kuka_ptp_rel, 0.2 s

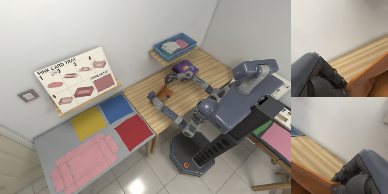R joints 5 28 -22 73 45 -45 -17, 609 11 103, 16 47 -87, 84 39 37, 0, tips 15 41 125, 22 53 126, 3 51 125, -13 46 121, -28 49 109. L joints -8 7 28 99 35 -59 -24, 539 222 105, 33 -31 -89, -94 0 -35, 0, tips 15 -38 126, 22 -51 126, 4 -50 126, -12 -47 121, -28 -49 109. Torso joints 584. Base. Camera -64 766 1225, 47 -35 -81, -57 -82 2

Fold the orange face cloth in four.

R: PTP_REL {A1 1.32, A2 -3.93, A3 -0.18, A4 2.56, A5 1.90, A6 2.10, A7 -4.80}
L: PTP_REL {A1 -1.07, A2 -5.70, A3 -0.67, A4 1.44, A5 4.66, A6 6.89, A7 -3.17}
L: GRIP(0.2)
